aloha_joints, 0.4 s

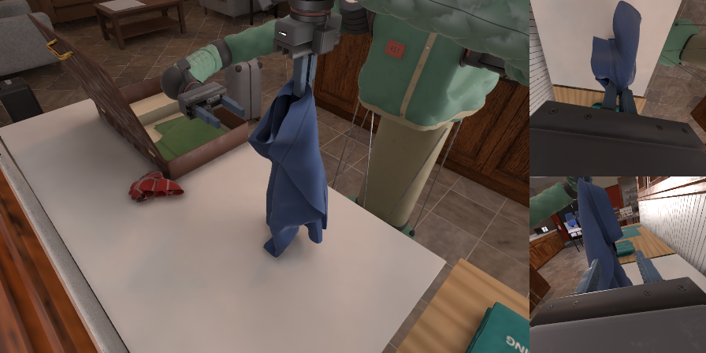R joints 55 51 -52 105 145 -48 -68, 765 -118 347, 0 100 -4, 100 0 0, 60. L joints 106 33 -83 103 106 -101 -21, 718 52 465, 0 0 -100, -100 6 0, 6. Torso joints 684. Base. Camera 1146 394 736, -52 -53 -67, -72 69 1
[1.852, 0.580, -1.455, 1.803, 1.855, -1.769, -0.366, 0.06, 0.967, 0.884, -0.899, 1.838, 2.523, -0.830, -1.185, 0.54, 0.684, 0.000, 0.000, 0.000]

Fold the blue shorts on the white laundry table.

[1.834, 0.574, -1.425, 1.794, 1.846, -1.794, -0.604, 0.06, 0.962, 0.898, -0.894, 1.876, 2.516, -0.808, -1.164, 0.52, 0.684, 0.000, 0.000, 0.000]
